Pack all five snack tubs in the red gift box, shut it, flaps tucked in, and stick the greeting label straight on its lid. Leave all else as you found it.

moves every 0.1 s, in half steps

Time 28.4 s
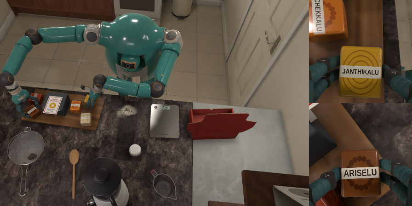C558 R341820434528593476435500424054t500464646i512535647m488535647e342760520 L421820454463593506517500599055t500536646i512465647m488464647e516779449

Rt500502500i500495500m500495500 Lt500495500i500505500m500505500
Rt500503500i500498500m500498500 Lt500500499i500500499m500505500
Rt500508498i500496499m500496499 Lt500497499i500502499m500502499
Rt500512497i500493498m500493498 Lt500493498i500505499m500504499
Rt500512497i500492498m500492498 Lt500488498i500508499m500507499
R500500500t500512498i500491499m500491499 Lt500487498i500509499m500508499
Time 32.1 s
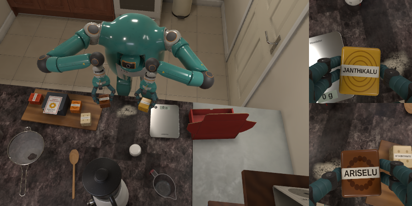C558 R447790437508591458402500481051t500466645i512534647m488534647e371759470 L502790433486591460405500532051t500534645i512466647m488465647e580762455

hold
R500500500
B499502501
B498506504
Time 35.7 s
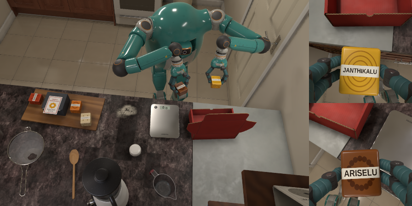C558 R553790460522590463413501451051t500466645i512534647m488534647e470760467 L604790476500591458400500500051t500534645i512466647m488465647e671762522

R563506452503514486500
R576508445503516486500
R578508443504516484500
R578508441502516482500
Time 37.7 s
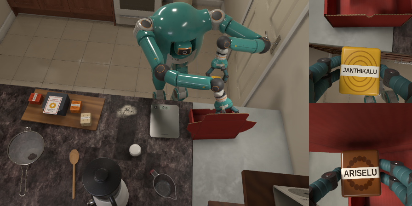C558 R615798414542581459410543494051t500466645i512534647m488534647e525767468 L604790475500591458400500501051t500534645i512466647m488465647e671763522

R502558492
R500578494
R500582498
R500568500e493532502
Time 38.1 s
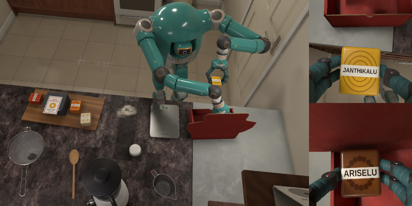C558 R616813413542581459410543494051t500466645i512534647m488534647e525775469 L604790475500591458400500500051t500534645i512466647m488465647e671763522

R500548500t500508499i500493499m500493499
R498522500t500503500i500498500m500498500
Rt500499500i500501500m500501500
Rt500498500i500502500m500502500
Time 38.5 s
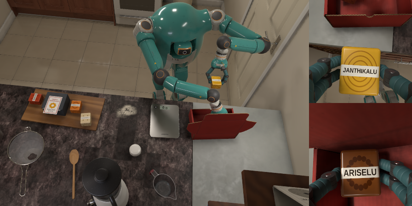C558 R615819413542581459410544494053t500464646i512535647m488535647e524778470 L604790475500591458400500500051t500534645i512466647m488465647e671763522

Rt500497500i500503500m500503500
Rt500496500i500504500m500504500
R500500500t500495500i500504500m500505500
Rt500497500i500503500
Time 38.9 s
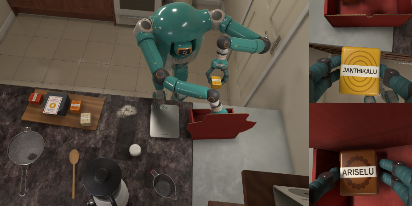C558 R615820413542581459410543494061t500460646i512538647m488538647e524778470 L604790475500591458400500500051t500534645i512466647m488465647e671763522

Ri500502500m500502500
hold
hold
hold
R500472500
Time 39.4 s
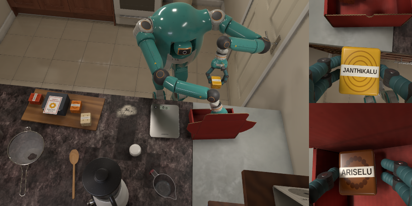C558 R615820413542581459410543494064t500458646i512540647m488540647e524778470 L604790475500591458400500500051t500534645i512466647m488465647e671763522

R500444500
R500418500
R497410505t500496500i500504500m500504500
R481412518499496504500t500490500i500510500m500510500e480454489
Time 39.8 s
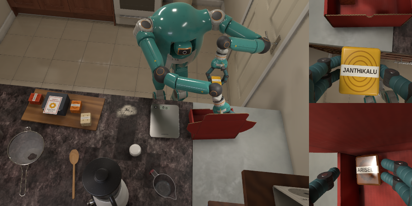C558 R615804413542581459410543494066t500458646i512541647m488541647e524770468 L604790475500591458400500501051t500534645i512466647m488465647e671763522

R459432533498492508500e455466483 L499500496500500498500
R438460544497488512500e434486482 L502504474502498492500
R425482554496484516500e424498483 L509508449502496482500
R422494559496484516500e423502487 L514512425502496474500e464468464
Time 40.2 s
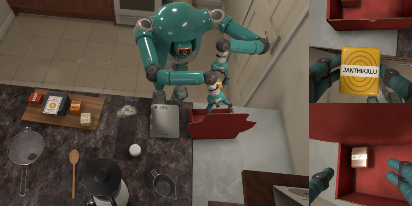C558 R603793423538583460408535485083t500449646i512549647m488550647e511766465 L606791470506591459400507499051t500534645i512466647m488465647e668762518

R419498560498484516500e424500489 L516514409503494470500e453464457
R419496560498484518500 L520512404504494468500e444476453
R421498561498482518500 L518516403504494468500e437488454
R421494563496482516500 L518516403502494467500
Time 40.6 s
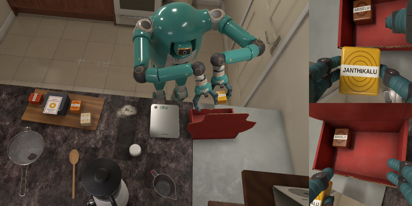C558 R585792436533586462407523473084t500449646i512550647m488550647e495765463 L610795449529588463405529495051t500534645i512466647m488465647e656756508

R419496562498484516500 L517514405502494467500
R421498561498484518500 L514512419502496474500
R421496561498484518500 L512510437501496480500
R423496561498484516500 L507506465501498488500
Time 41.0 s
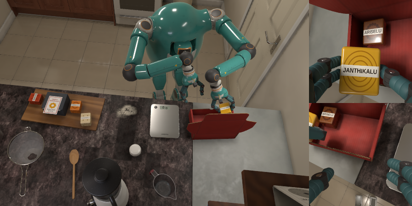C558 R567791449527589462409511461084t500449646i512550647m488550647e481764465 L614797431548582467413548493051t500534645i512466647m488465647e642756501

R423496561498484516500
R434496552499486514500e452480513 L500498500
R449498541499488512500e462482511
R474500522
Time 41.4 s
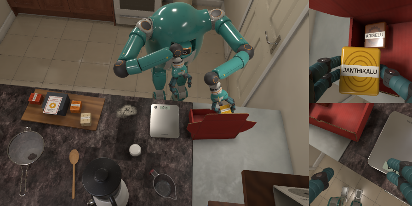C558 R552791461522590463413501451084t500449646i512550647m488550647e470760467 L614798430549581467414550493051t500534645i512466647m488465647e640756500

R492498506
hold
R500500500500500502500
hold
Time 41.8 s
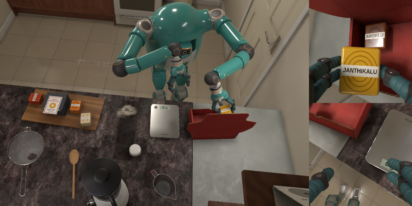C558 R551790461521591463413500451084t500449646i512550647m488550647e469760468 L615798430549581467413550493051t500534645i512466647m488465647e640756500

hold
L500530498
L501562494e498526500
L503580497e498536500
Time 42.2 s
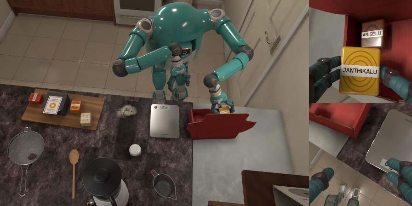C558 R551790462520591463413500451084t500449646i512550647m488550647e469760468 L615804429549581468414550493051t500534645i512466647m488465647e640759500

L500580500e500540500
L498570501
R500500500 L500546500t500492499i500508499m500507499
L500520500t500497500i500503500m500502500
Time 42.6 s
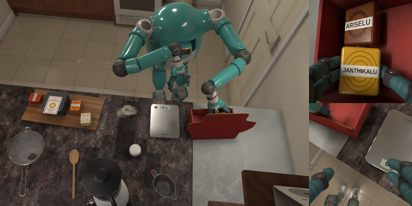C558 R551790461521591463413500451084t500449646i512550647m488550647e469760468 L615818429549581467414550492051t500534645i512465647m488465647e640766500

L500512502t500501500i500499500m500499500
Lt500503500i500499500m500499500
Lt500504500i500498500m500498500
Lt500506500i500498500m500497500
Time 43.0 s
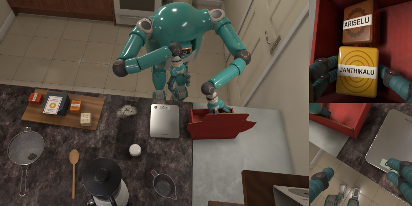C558 R551790461521591463413500451084t500449646i512550647m488550647e469760468 L615819429549581467414550492054t500533645i512462647m488462647e640767500

Lt500510501i500497500m500496500
Lt500511501
Lt500513501m500499500
Lt500513501
